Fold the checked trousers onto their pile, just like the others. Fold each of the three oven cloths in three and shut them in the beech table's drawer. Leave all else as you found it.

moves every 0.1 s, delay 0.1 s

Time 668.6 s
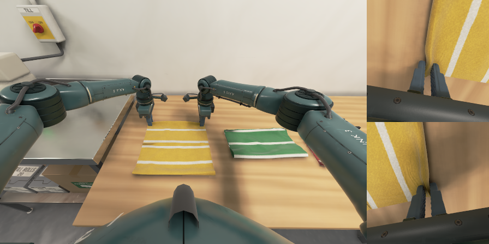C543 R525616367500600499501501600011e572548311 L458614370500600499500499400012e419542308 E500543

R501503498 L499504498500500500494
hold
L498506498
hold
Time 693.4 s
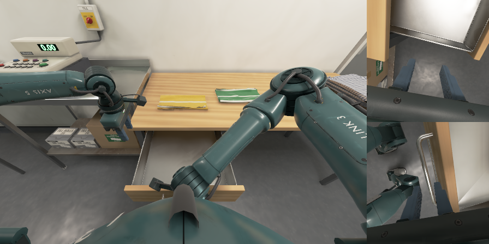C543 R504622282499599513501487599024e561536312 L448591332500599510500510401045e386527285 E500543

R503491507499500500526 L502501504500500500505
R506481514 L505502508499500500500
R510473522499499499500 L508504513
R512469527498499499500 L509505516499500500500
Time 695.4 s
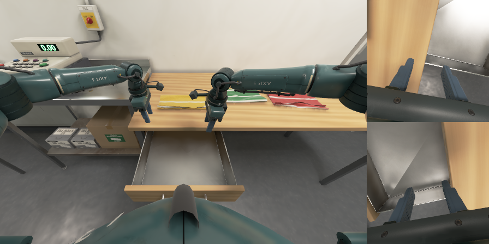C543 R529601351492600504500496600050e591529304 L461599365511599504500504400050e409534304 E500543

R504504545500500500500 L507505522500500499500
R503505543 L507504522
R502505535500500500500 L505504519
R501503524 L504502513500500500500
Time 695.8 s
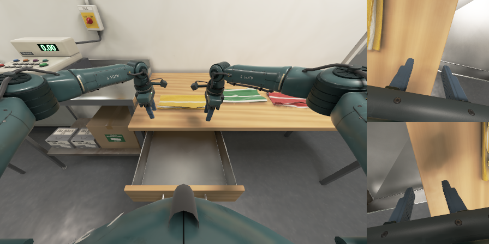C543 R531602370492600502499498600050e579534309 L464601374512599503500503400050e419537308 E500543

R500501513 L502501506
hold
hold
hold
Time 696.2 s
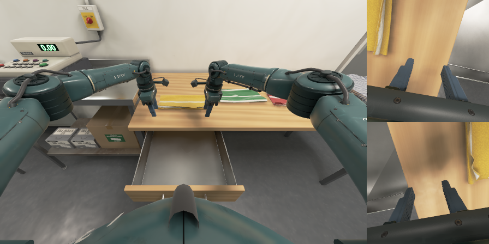C543 R531603376492600502499497600050e573537311 L465601378512599503500503400050e424539310 E500543

hold
hold
B505500500
B517501500
B533501501
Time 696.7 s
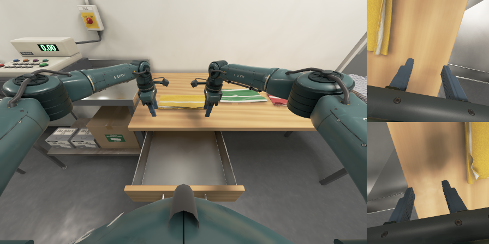C543 R531603376492600503499497600050e573537311 L465601378512599503500503400050e424539310 E500543

B545502502
R500502502499500500500 B549502502
B544502501
B531501501
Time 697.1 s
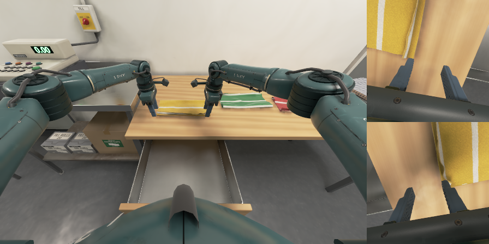C544 R531603376492600503500497600050e573537311 L465601378512599503500503400050e424538309 E500543

hold
hold
hold
R500504500501500500493 L501504500501500501493 B502500500
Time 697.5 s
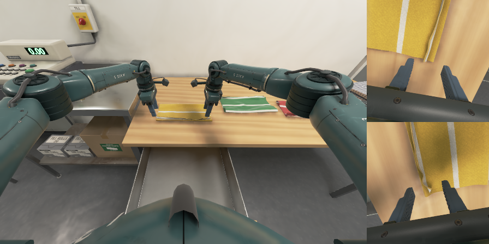C544 R531603376492600502500498600050e572537311 L465601378512599503500503400050e424539310 E500543

R501510501502500499500 L502510501502500502500
R501514500503501498500 L505515500503500502500
R501515498504501498500 L506516499504500503500
R502516499505500498500 L505516499504500503500
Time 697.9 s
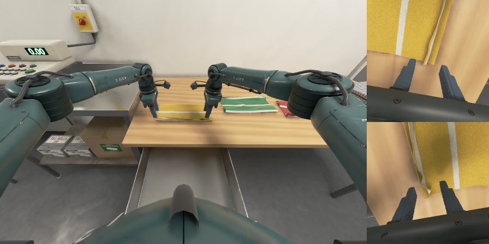C544 R531606376493600505500495600043e573538310 L466605377510599506500506400043e424540309 E500543

R502517500504500499500 L505517500504500503500
R501514499503501499500 L505515500503500503500
R500509499503501499500 L503510499502500502500
R500505500 L501504500
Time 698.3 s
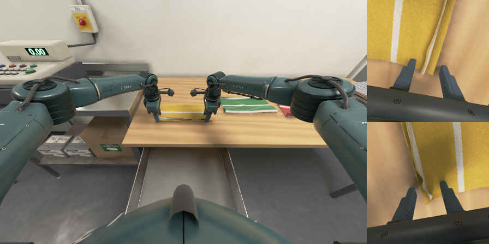C543 R532613376496599511500489599043e576540310 L468612377505599511499511401043e425542310 E500543

L500501500
hold
hold
hold
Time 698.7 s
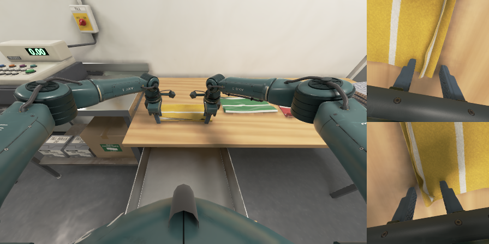C543 R532614376496599512501488599043e576540310 L468613377504599512500512401043e425542310 E500543

hold
L500501500
R500501500 L500502500
R500502501 L500503500
R500503501 L500503500
R500503501 L500503500
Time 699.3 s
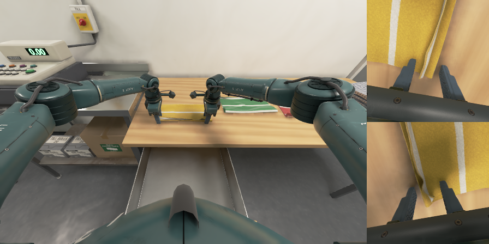C543 R532615376496599512501488599043e576541310 L468613377504599512500512401043e425543310 E500543

R500503500 L500503500
R500503500 L500503500
R500503501 L500503500
R500503502500500500497 L500504501500500500496
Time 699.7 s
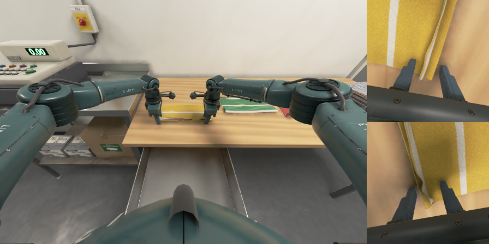C543 R532616376496599512501488599043e576541310 L468615377504599512500512401043e426543310 E500543

hold
R500503503500500500493 L500504502500500500493
R500503504 L500504505501500500500
R500503505501499500496 L500503505501500500496
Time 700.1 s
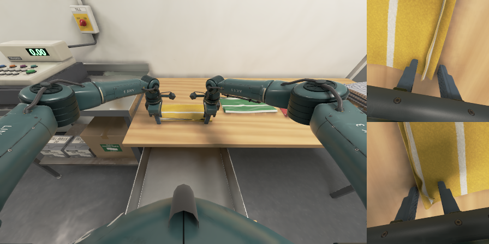C543 R532616377496599512501488599036e575542311 L468615378504599511499511401037e426544311 E500543

L500503505
R501502504501500500495 L500503504501500500496
R501502505 L500503505
R500502504500500500497 L500503505501500500495
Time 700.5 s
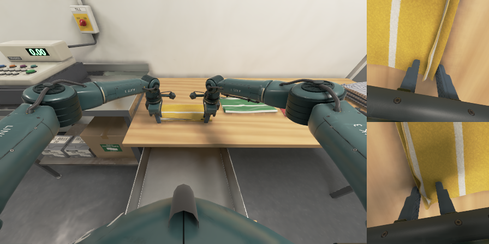C543 R532616378496599512500488599028e574542311 L468615379504599511500511401029e427544311 E500543

R500502504
R500502504500500500496 L500503503500500500497
L500503504
R500502503501500500496 L500503504501500500495
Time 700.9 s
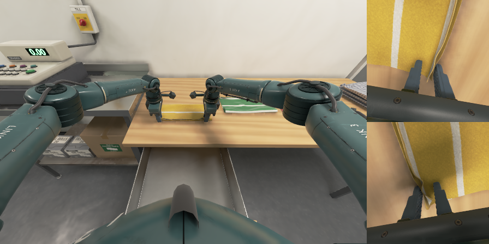C543 R532616379496599512500488599022e572543311 L468615380504599512500512401022e428544311 E500543

R500502504 L500503503
R500502504500500500491 L500503503500500500491
R500503505500500500491 L500504504499500500491
R500502504500500500495 L500504504499500500495
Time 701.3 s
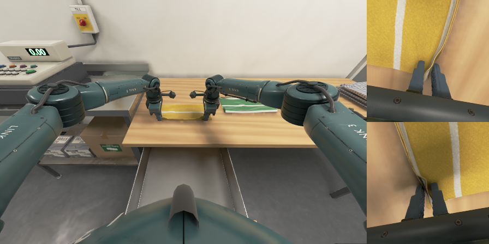C543 R532616380496599512500488599010e571543311 L468615381504599513500513401010e429544311 E500543

R500502502500500500495
hold
R501503500
L500504499
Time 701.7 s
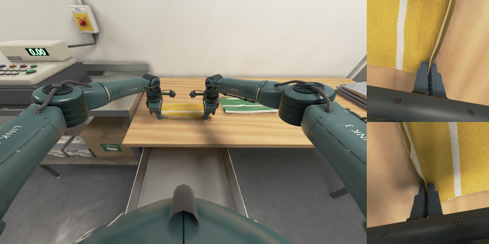C543 R532616381496599513500487599004e571543312 L468615382504599513500513401004e431545311 E500543

R501503500499500500490
hold
hold
R501496498503500500500 L500496497502500500500
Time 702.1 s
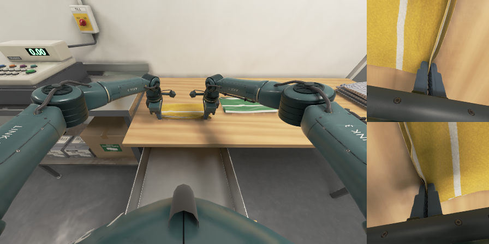C543 R532616381496599512500488599003e570544312 L468615382504599513500513401004e431545311 E500543

R501487496506500500500 L500488495505500500500
R501478492508500500500 L500479491508500500500
R501473487509501500500 L500474487509500500500
R501473482507501500500 L500473483507500500500
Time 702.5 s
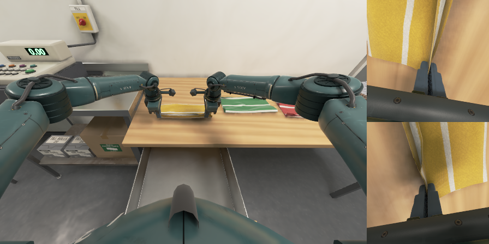C543 R532610378496598522500478598003e577538310 L469608379504598521499521402004e423540309 E500543

R501474478504500500500 L500474479504500500500
R502477475502500500500 L501477475502500500500
R502479473502500500500 L501480472502500500500
R502484472 L501484471
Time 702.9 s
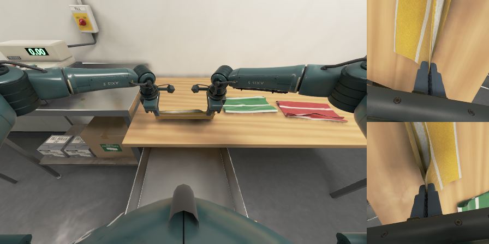C543 R532599368496596528501472596003e588529305 L469598369504596528499528404004e413532305 E500543

R501488471501500499500 L500487471501500500500
R501491470 L500490470
R502493469 L501493469
R502494467500500500500e514490489 L501494468
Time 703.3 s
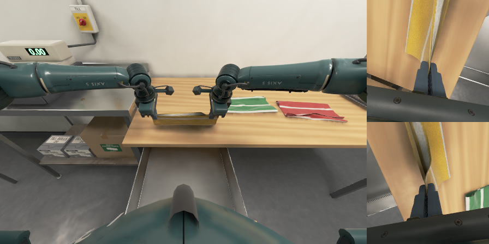C543 R533594356496596529501471596003e595524301 L470593356505596529499529404004e406527301 E500543

R502494467e513489489 L501494466
R502496466 L500496466
R502498466 L500497467
R502500468 L500500467e494493493
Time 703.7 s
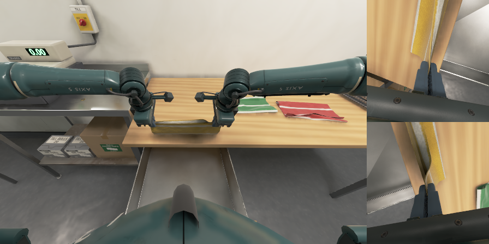C543 R533592341496595529501471596003e601521296 L470591342505596529499529404004e401525297 E500543

R501501468 L500501467500500501500e495493494
R502504467 L500503467
R501506468 L500505468
R501508468 L500508468
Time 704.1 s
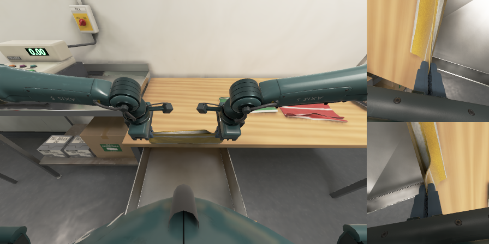C543 R534593327496596529501471596003e605520293 L471591328505595529499529404004e397523294 E500543

R501509469e502501498 L499509469
R501509476e501499499 L499508475
R501507483 L500507482
R501504492 L500504491
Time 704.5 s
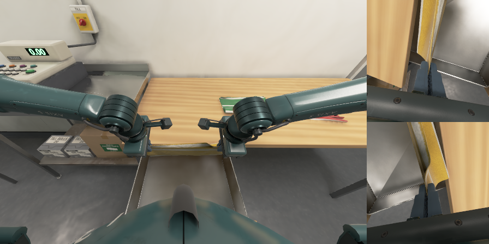C543 R534596315496596529501471596003e607520292 L471594316505596529499529404004e396524294 E500543

hold
R501500500
hold
hold
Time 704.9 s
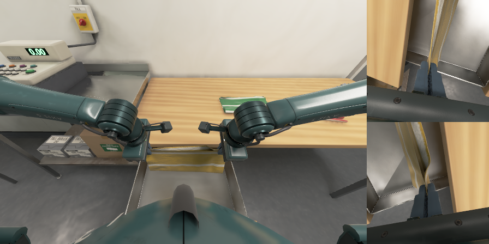C543 R534597313496596529501471596003e607521292 L471595314505596529499529404004e396524294 E500543

hold
hold
hold
hold
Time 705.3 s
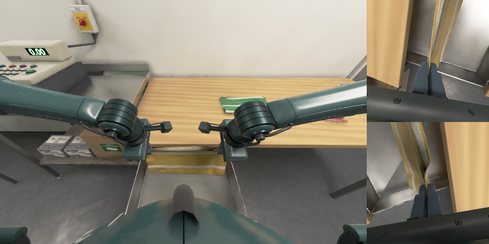C543 R534597313496596529501471596003e607521292 L471595314505596529499529404004e396524294 E500543

hold
hold
hold
hold
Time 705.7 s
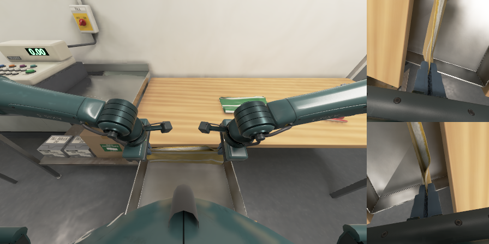C543 R534597313496596529501471596003e607521292 L471595314505596529499529404004e396524294 E500543

hold
hold
hold
hold
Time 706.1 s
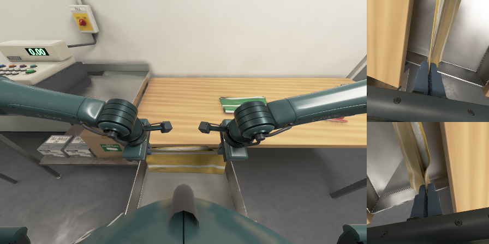C543 R534597313496596529501471596003e607521292 L471595314505596529499529404004e396524294 E500543

hold
hold
hold
hold
